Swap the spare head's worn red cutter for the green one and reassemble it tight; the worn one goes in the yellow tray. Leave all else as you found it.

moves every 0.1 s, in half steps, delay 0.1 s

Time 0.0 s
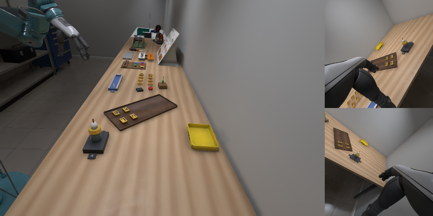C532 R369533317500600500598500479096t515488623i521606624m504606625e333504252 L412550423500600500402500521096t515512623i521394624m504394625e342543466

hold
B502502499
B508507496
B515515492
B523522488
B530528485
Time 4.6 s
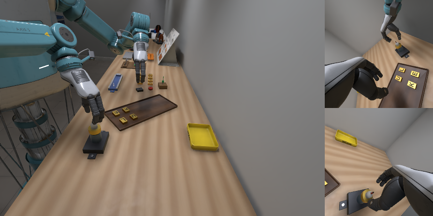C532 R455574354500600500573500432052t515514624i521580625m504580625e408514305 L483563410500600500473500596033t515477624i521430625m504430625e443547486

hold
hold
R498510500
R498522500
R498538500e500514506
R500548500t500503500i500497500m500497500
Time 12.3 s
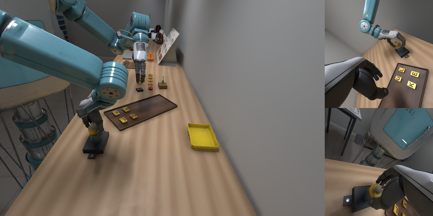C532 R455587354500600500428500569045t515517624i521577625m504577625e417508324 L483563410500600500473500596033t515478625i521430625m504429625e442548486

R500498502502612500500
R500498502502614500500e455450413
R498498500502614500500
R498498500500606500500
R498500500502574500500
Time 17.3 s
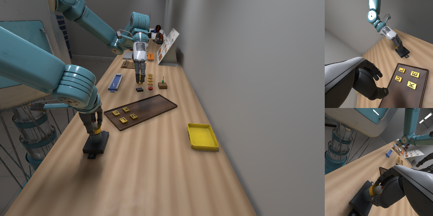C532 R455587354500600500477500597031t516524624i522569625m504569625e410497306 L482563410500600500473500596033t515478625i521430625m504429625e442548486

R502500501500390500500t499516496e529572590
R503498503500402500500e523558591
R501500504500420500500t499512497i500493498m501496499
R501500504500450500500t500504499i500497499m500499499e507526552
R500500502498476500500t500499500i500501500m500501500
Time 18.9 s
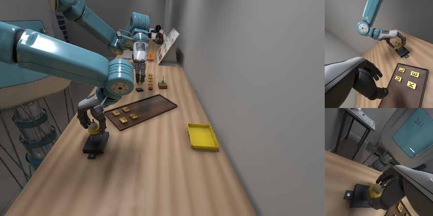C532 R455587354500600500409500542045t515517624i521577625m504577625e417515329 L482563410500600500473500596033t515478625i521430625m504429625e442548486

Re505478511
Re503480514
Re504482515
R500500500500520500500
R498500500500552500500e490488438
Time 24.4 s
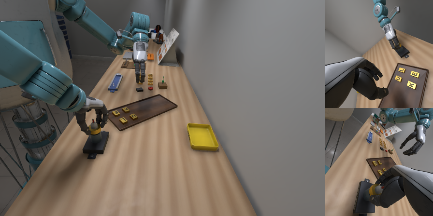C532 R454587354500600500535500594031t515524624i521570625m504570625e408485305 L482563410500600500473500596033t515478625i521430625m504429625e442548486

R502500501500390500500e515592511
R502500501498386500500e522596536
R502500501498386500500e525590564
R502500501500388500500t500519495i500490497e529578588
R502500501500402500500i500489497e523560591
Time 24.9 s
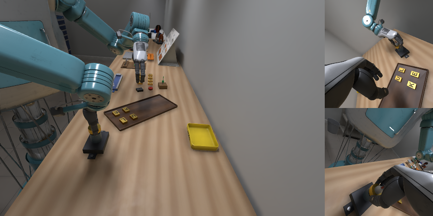C532 R455587354500600500442500581031t516524624i521570626m504569625e413506311 L482563410500600500473500596033t515478625i521430625m504429625e442548486

R500500502500418500500t500515497i500491498e517542580
R500498502500446500500t500506499i499496500m500498500
R500500502500474500500t500499500i499500500m500501500
R500500502t500499500i499501500e500508508
Rt500498500i500502500m500502500
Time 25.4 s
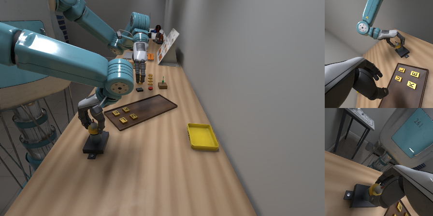C532 R455587354500600500410500543033t516523624i521571626m504571625e417515328 L482563410500600500473500596033t515478625i521430625m504429625e442548486

Rt500498500i500502500m500502500
Rt500495500i500506500m500505500
Rt499495500
Ri500503500
hold
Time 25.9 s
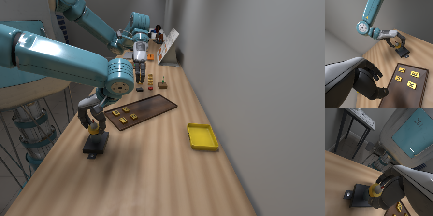C532 R455587354500600500410500543044t516518624i521577626m504576625e416516328 L482563410500600500473500596033t515478625i521430625m504429625e442548486

R500500500500498500500m500501500
Re503488505
Re506478509
Re506476509
Re505478511
Re505480513
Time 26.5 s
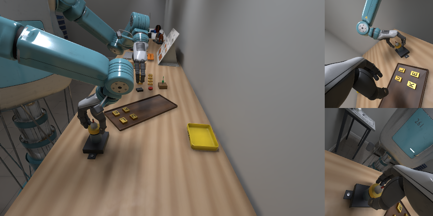C532 R455587354500600500409500542046t515516624i521577626m504577625e417512329 L482563410500600500473500596033t515478625i521430625m504429625e442548486

Re506480515
R500500500500518500500
R498500500500550500500e491490442
R498502499500580500500e476498399
R500500498500600500500e461496380
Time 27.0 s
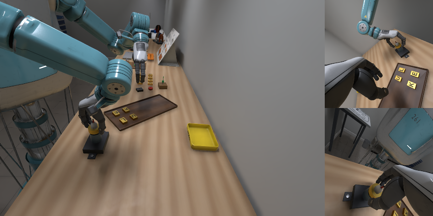C532 R455587354500600500417500555046t515516624i521577626m504577625e417508327 L483563410500600500473500596033t515478625i521430625m504429625e442548486

R500498500500610500500
R500496502502614500500
R500498502502614500500e458442424
R500500500502614500500
R500500498502594500500
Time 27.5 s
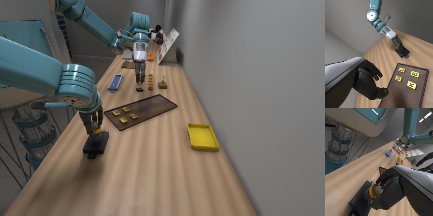C532 R455587354500600500498500600046t515516624i521577626m504577625e407501300 L482563410500600500473500596033t515478625i521430625m504429625e442548486

R498498500502558500500
R500500500500530500500
R502500500500520500500
R500500500500518500500
R500500500500518500500
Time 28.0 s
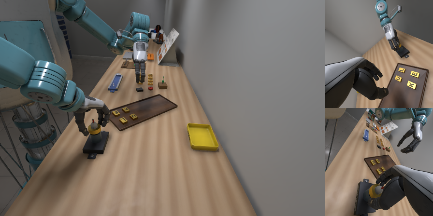C532 R455587354500600500548500588046t515516624i521577626m504577625e405490299 L482563410500600500473500596033t515478625i521430625m504429625e442548486

R500502500500518500500
R500500502500518500500
R500500500500518498500
R500500500500518500500
R500498502500518500500
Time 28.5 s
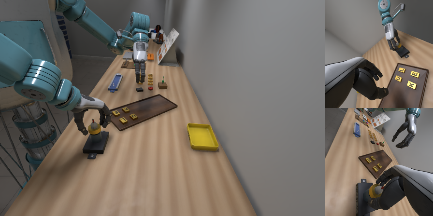C532 R455587354500600500562500579046t515516624i521577626m504577625e406485302 L482563410500600500473500596033t515478625i521430625m504429625e442548486

R500498502500520500500e506486515
R502498501500544500500e502490508
R502502500500580500500e503506503
R500502498498606500500e501530489
R498502499500612500500e500572477
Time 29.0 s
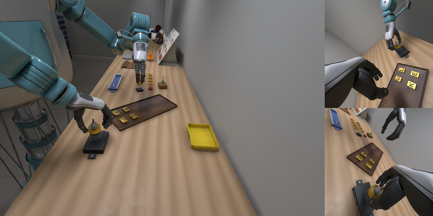C532 R455586355501600501586499551046t515516624i521577626m504577625e407482305 L482563410500600500473500596033t515478625i521430625m504429625e443548486

R498502499500614502500e501608479
R500502498500614500500t500501500i500498500e503630497
R499500496498606500500t500505500i500494500m500495500e510610522
R500500498498590500500i500494500
R502500500500562498500t500505500i500493500m500495500
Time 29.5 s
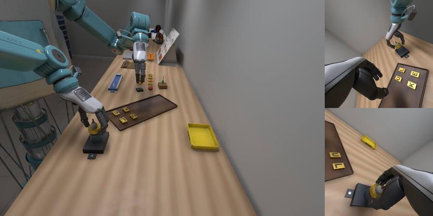C532 R455587354499600500590501456043t515517624i521575626m504576625e408507303 L482563410500600500473500596033t515478625i521430625m504429625e442548486

R502500500500532498500t500504500i500498499m500495500
R500500500500492498500t500504500m499500500
R500500500500450500500t500504500m500501500
R500500500500418500500t501512497i499488498m500496498e474464447
R500500498500398500500t502523493i499480495m501490497
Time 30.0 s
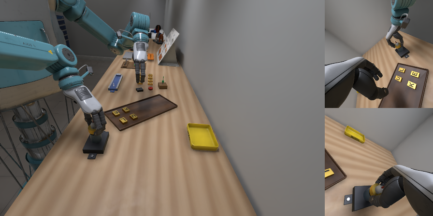C532 R455587355500600500583500445034t515523625i521572625m504572625e409511305 L482563410500600500473500596033t515478625i521430625m504429625e442548486

R500500498500388500500t502532488i499475492m501487496e462450440
R500498498500384500500t502530489i499478493m500490497
R500498498502390500500t501528490e485434481
R500500498502396500500t501526491i499480494
R500500500502410500500t500522493i500482495m501492498
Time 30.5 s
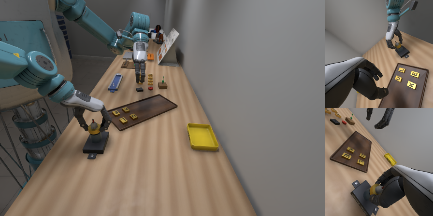C532 R454587355500600500593501536030t516525624i521569625m503570625e402497293 L482563410500600500473500596033t515478625i521430625m504429625e442548486

R502498500500440500500t500519494i500484496m501493498
R504496499500466498500t500518496i500486497m501495499
R504498499500478500500t500513497i500490498m501497499
R504498499502478500500t500512497i500492498e512488524
R502498500500478500500t500512497e504496507
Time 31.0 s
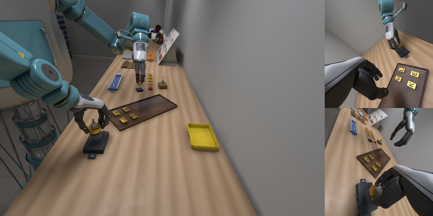C532 R454587354500600500564500577031t515523624i522568626m504569625e407483304 L482563410500600500473500596033t515478625i521430625m504429625e442548486

R501500498498480500500t499513497i499491498e500510494
R501500498498480500500t500515497
R501498498500480500500t499513497
R502498500500478500500t500514496i499490497
R502500500500478500500t500516496i499488497m500496499
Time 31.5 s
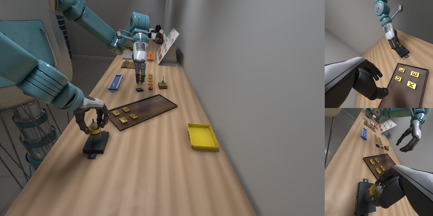C532 R454587354500600500548500588031t516523624i522569626m504570625e408484305 L482563410500600500473500596033t515478625i521430625m504429625e442548486

R502498501500456500500t500518496i499487497m500495499e504524501
R502498501501420498500t500519495i499486496e508552498
R502498501500394498500t500521494e514582507
R502498500500386500500t500519495i499488497e520592528
R504498499498386500500t500518496i499489497e527594555
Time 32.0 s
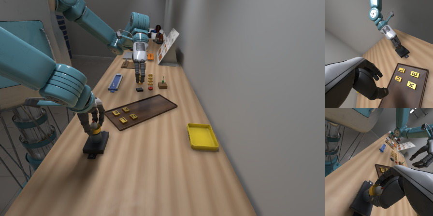C532 R454586354500600500495500600031t516523624i521568625m504569625e410494305 L482563410500600500473500596033t515478625i521430625m504429625e442548486

R504500501500386500500t500516496m500496499e527582582
R504500501500396500500e523566591
R502498501500412500500t499514497i500489497m500496499e518548586
R503498503500440500500t500506499i500495499m500498499
R503500503500468500500t500499500i499500500m501500500
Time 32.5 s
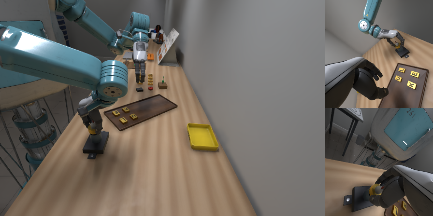C532 R455586354500600500417500555031t516524624i521569626m504570625e416514323 L482563410500600500473500596033t515478625i521430625m504429625e442548486

R501500504500486500500i499501500m500501500e499508513
Rt500498500i500501500m500502500
R500500502t499498500i500502500m500502500
Rt499497500i500503500m500503500
R500500502t499495500i500507500m500505500
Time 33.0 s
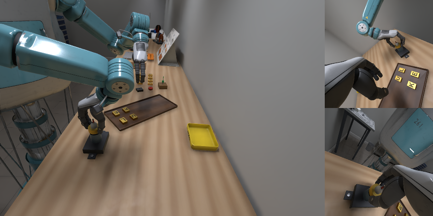C532 R455586354500600500409500542036t516521624i521572626m504572626e416516328 L482563410500600500473500596033t515478625i521430625m504429625e442548486

Ri500505500
hold
Rt500499500
Ri500499500e500490502
Re503482505
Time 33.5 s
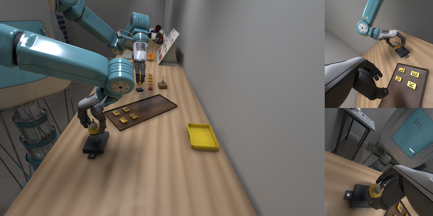C532 R455586354500600500409500542046t515517624i521577626m504577626e416516328 L482563410500600500473500596033t515478625i521430625m504429625e442548486

Re504478507
Re504480509
Re502482508
R500500500500514500500
R500500500500546500500e488492447
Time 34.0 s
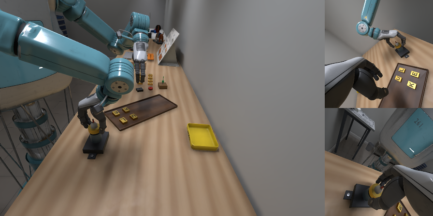C532 R455586354500600500409500542045t515516624i521577626m504577626e418511330 L482563410500600500473500596033t515478625i521430625m504429625e442548486

R500502498500576500500e474494408
R500500498501598498500
R500498500501610498500
R500496500502614500500
R498498500502614500500
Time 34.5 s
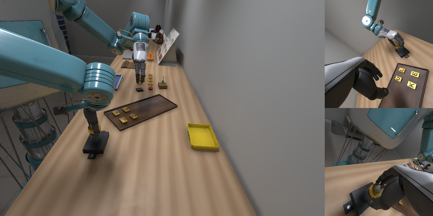C532 R455587354501600499456501590045t515516624i521577626m504577626e411507309 L482563410500600500473500596033t515478625i521430625m504429625e442548486

R499500502502614500500
R499498502502598500500
R500498500502560500500
R500500500502530500500
R502502500502516500500
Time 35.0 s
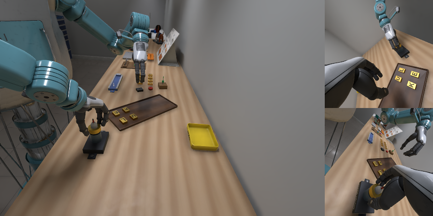C532 R455586354500600500540500592045t515516624i521577626m504577626e404493297 L482563410500600500473500596033t515478625i521430625m504429625e442548486

R500500500500514500500
R500498500500514500500
R500500502500516500500
R500500500500516500500
R500500500500514500500
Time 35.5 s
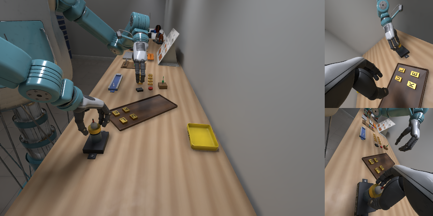C532 R455586354500600500553500585045t515516624i521577626m504577626e405489299 L482563410500600500473500596033t515478625i521430625m504429625e442548486

R500500500500514500500
R500500500500516500500
R500500500500516500500
R500498502500516500500
R501498504502514500500e505488513
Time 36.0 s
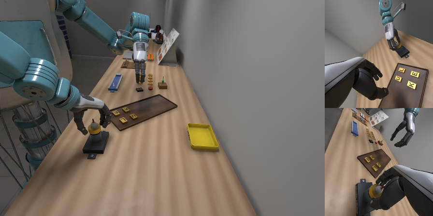C532 R455586354500600500564500577045t515516624i521577626m504577626e407484303 L482563410500600500473500596033t515478625i521430625m504429625e442548486

R500500502500518500500e501494504
R500502500500552500500e502492508
R501500498498590500500e504498507
R499502496499610502500e505534495
R498502499500614502500e503576481
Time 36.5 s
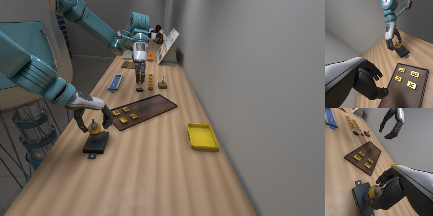C532 R455586355501600501589499547045t515516624i521577626m504577626e408482306 L483563410500600500473500596033t515478625i521430625m504429625e443548486

R498504499500616502500e503612481
R500500498498614500500t500502500i500496500m500497500e506626500
R499500496498600500500t500505500i500493500m500494500
R500500498500582500500i500493500
R502500500500554498500t500505500i500494500m500494500
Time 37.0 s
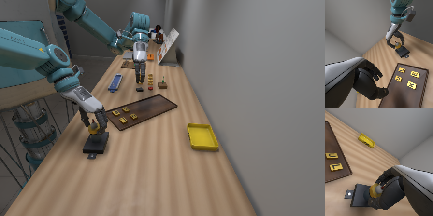C532 R455586354499600500588501452041t516518624i521573626m504574626e409506305 L482563410500600500473500596033t515478625i521430625m504429625e442548486

Rt500504500i500498499
R500500500500478498500t499504500m500499499
R500500500500440500500t500502500i499494499m500498499e479488458
R500500500500410500500t500511497i499488497m500495498e462488433
R500500500500394500500t501518495i499483496m500492498
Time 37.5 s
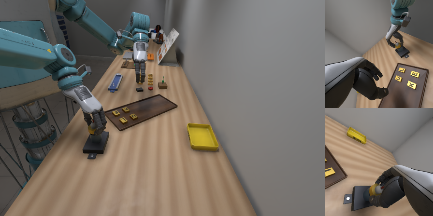C532 R455586354500600500585500448033t516523625i521571626m504571625e409508305 L482563410500600500473500596033t515478625i521430625m504429625e442548486

R498500500500386500500t501520495e457460437
R498500499500386500500t501521494i499484496m501493498
R498500499502392500500t501522494i499483496m501493498e491428490
R498500500502398500500t501520495i500484496
R500500498502418500500t501518495i500485496m500494498
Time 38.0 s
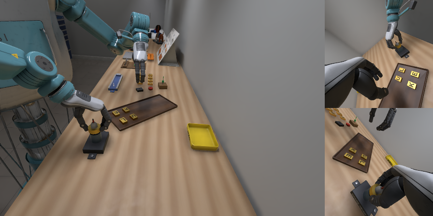C532 R455586355500600499591500541030t516524624i521569626m504569625e401497293 L482563410500600500473500596033t515478625i521430625m504429625e442548486

R501498498500448500500t501517496i500487496
R502498500500470500500t500514497i499489497m500496499
R502498500500478500500t500510498i499491498m501497499e514478529
R502498500502478500500t500510498i499492498e508494514
R501500498500478500500e503502503
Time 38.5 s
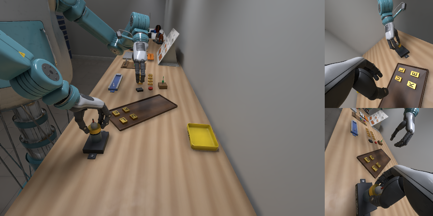C532 R455586354501600500563499578031t516523624i522568626m504568625e407483304 L482563410500600500473500596033t515478625i521430625m504429625e442548486

R500500498499478502500t499510498m500498499e501508498
R500500498498478500500t499509498i499493498
R500500498500478500500t499508498
R501500498500478500500t499509498i500492498
R502498501500460500500t499513497i500489497m500496499e505518503 Le498500500
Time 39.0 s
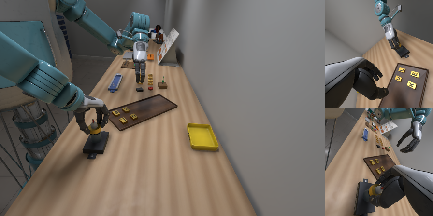C532 R455586354500600500546500589031t516523624i521569626m504569625e408484305 L482563410500600500473500596033t515478625i521430625m504429625e442548486

R502498501500426500500t500518495i499486496m500494498e509544502
R502498501502398500500t500519495i499486496e512576505
R502498500500388498500e520592522
R502498500500386498500e524596545
R504500499500386500500
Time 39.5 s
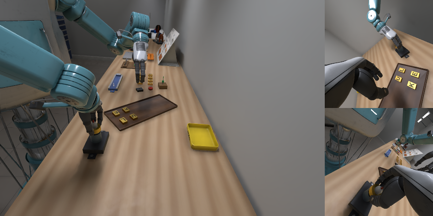C532 R454586354500600500479500598030t516523624i521568625m504568625e410498306 L482563410500600500473500596033t515478625i521430625m504429625e442548486

R504500499500394500500e531564595
R504498501500408500500e519550588
R502498501500432500500t500509498i499492498m500497499
R502500501500460500500t500501500i500499500m500499500e504520540
R503500503500482498500t500499500i500501500m500501500
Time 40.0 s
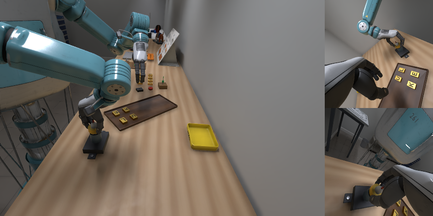C532 R455586354499600500413500549030t516524624i522569625m504569625e416513326 L482563410500600500473500596033t515478625i521430625m504429625e442548486

R500500502t500498500i500501500m500501500
Rt500498500i500501500m500502500
Rt500497500i500502500m500503500
Rt500495500i500506500m500506500
Rt499496500
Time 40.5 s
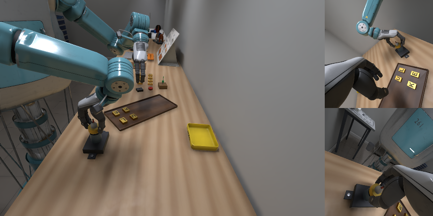C532 R455586354500600500409500542036t516521624i522572626m503572625e417515328 L482563410500600500473500596033t515478625i521430625m504429625e442548486

Rm501503500
hold
Ri499500500
Re506484509
Re510474514
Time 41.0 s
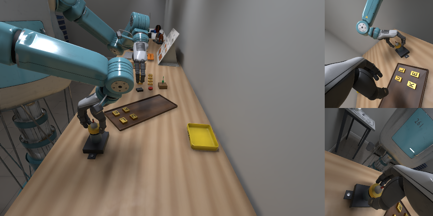C532 R455586354500600500409500542045t515517624i521577626m504577625e417515328 L482563410500600500473500596033t515478625i521430625m504429625e442548486

hold
Re507482513
R500500500e506480517
R500498500500506500500e507480511
R500500500500532500500e496488470
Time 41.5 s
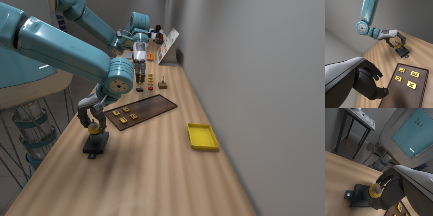C532 R455586354500600500409500543045t515517624i521577626m504577625e418509331 L482563410500600500473500596033t515478625i521430625m504429625e442548486

R498502499500564500500e486492423
R498502499502592500500e468498384
R498500500502606500500e453498372
R500496502502612500500
R500496502502614500500
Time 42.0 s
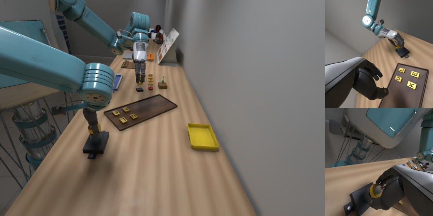C532 R455587354500600499458501591045t515517624i521577626m504577625e413507311 L482563410500600500473500596033t515478625i521430625m504429625e442548486

R500498502502614500500
R498500500502608500500
R498500500502576500500
R500498500502540500500
R502500501500520500500
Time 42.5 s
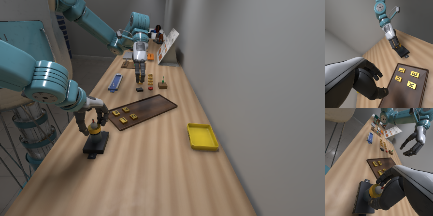C532 R454586354500600500540500591045t515517624i521577626m504577625e404494297 L482563410500600500473500596033t515478625i521430625m504429625e442548486

R502500500500516500500
R500500500500516500500
R499500502500514500500
R500500500500514500500
R500500500500516500500
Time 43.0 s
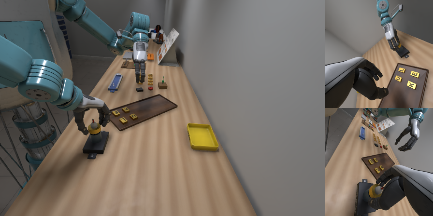C532 R455586354500600500553500585045t515517624i521577626m504577625e405489299 L482563410500600500473500596033t515478625i521430625m504429625e442548486

R500500500500516500500
R500500502500516500500
R500500500500516500500
R500500502500516498500
R500498502500516498500e506486515
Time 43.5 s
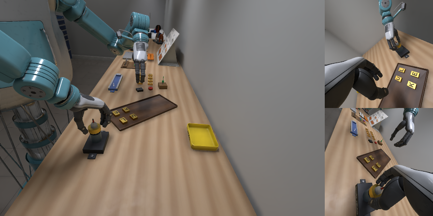C532 R455586354500600500565500576045t515517624i521577626m504577625e407484303 L482563410500600500473500596033t515478625i521430625m504429625e442548486

R502498501500522500500e501494504
R502502500500554500500
R502502500500592500500e505508503 Le500498500
R500502500500610500500e503542489
R498502499500614502500e503582479
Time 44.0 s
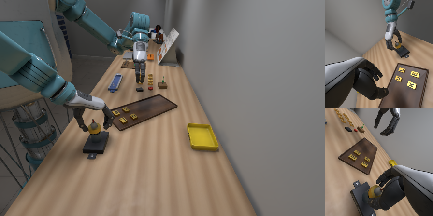C532 R455586355501600500594499535045t515517624i521577626m504577625e408482306 L482563410500600500473500596033t515478625i521430625m504429625e442548486

R498502499500614502500e505610486
R499500496500612500500t500503500i500496500m500497500e508622506
R499498496498598500500t500505500i500494500m500495500e511596526
R500500498498580500500i500494500
R502500500500550498500t500504500i501494500m500495500
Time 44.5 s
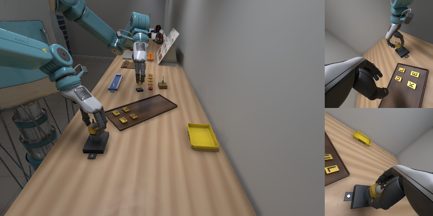C532 R455586354499600500583501445039t515520624i521573626m504573625e409507305 L482563410500600500473500596033t515478625i521430625m504429625e442548486

R502502500500518498500t500504500i500499499m500495500
R500502500500478500500m499500500
R498500500500442500500t500499500i500497500m500499500
R498500500500416500500t500513497i500488498m500495498e466486439
R500500500500402500500t502526492i499479494m501490496
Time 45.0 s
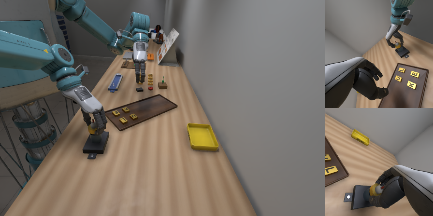C532 R455586355500600500589500455034t516522624i521571626m504571626e409509305 L482563410500600500473500596033t515478625i521430625m504429625e442548486

R500500500500398500500t503534487i499475491m501488495e460468440
R498498500500396500500t503531489i499478493m500490497
R498498500502396500500t502530490e484436479
R500500500502402500500t502527491i499480494
R502498500502432500500t502524493i499482495m501492498
